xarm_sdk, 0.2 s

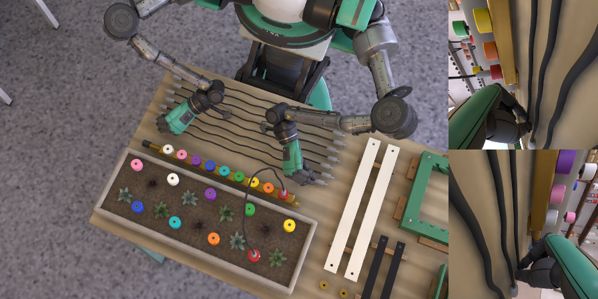R 433 -251 12, 2 -82 -57, 100 2 1, 0, tips 15 41 126, 16 56 127, 7 43 74, -10 40 66, -21 39 60. L 430 243 12, 1 82 -57, -100 1 0, 0, tips 15 -40 125, 16 -56 126, 7 -44 74, -10 -40 66, -21 -39 59. Base. Camera 903 270 1413, -31 -20 -93, -40 92 -7
right.set_servo_cartesian([432.6, -251.3, 11.6, 179.3, 55.4, 90.5])
right.set_gripper_position(0)
right.move_thumb(14.9, 41.0, 125.8)
right.move_index(16.1, 56.5, 126.8)
right.move_middle(6.6, 43.4, 73.8)
right.move_ring(-9.6, 40.3, 65.8)
right.move_little(-20.9, 38.8, 60.0)
left.set_servo_cartesian([429.9, 242.9, 11.9, 179.9, 55.3, -90.8])
left.set_gripper_position(0)
left.move_thumb(15.4, -39.6, 124.6)
left.move_index(15.9, -56.4, 126.3)
left.move_middle(6.6, -43.5, 73.8)
left.move_ring(-10.1, -40.0, 65.6)
left.move_little(-21.5, -39.0, 59.4)
base.move(0.0, 0.0, 0.0)

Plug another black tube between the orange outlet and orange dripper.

right.set_servo_cartesian([432.8, -252.1, 9.9, 180.2, 54.9, 91.2])
right.set_gripper_position(2)
right.move_thumb(15.9, 53.0, 120.8)
right.move_index(19.1, 38.5, 120.8)
right.move_middle(6.6, 43.4, 70.8)
right.move_ring(-9.6, 40.3, 62.8)
right.move_little(-20.9, 38.8, 58.0)
left.set_servo_cartesian([430.0, 242.9, 11.5, 179.7, 55.3, -91.0])
left.move_thumb(15.5, -47.2, 121.7)
left.move_index(17.9, -43.4, 123.3)
left.move_middle(6.6, -43.5, 70.8)
left.move_ring(-10.1, -40.0, 62.6)
left.move_little(-20.5, -39.0, 56.4)
